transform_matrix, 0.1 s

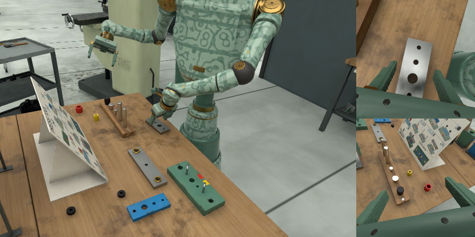R 272 -483 238, 74 35 -57, 62 -70 37, 110. L 324 -103 41, -18 -42 -89, -92 39 0, 71. Base. Camera 1233 428 699, -77 -36 -52, -47 88 8
right matrix: 0.263 0.616 0.743 0.272 0.625 -0.696 0.355 -0.483 0.735 0.370 -0.568 0.238; gripper: 0.110
left matrix: -0.346 -0.921 -0.180 0.324 -0.821 0.390 -0.417 -0.103 0.455 0.004 -0.891 0.041; gripper: 0.071
base: 0.000 0.000 0.000

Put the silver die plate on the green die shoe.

right matrix: 0.263 0.616 0.743 0.272 0.624 -0.696 0.356 -0.483 0.736 0.370 -0.567 0.238
left matrix: -0.346 -0.921 -0.177 0.323 -0.821 0.389 -0.418 -0.105 0.454 0.000 -0.891 0.026
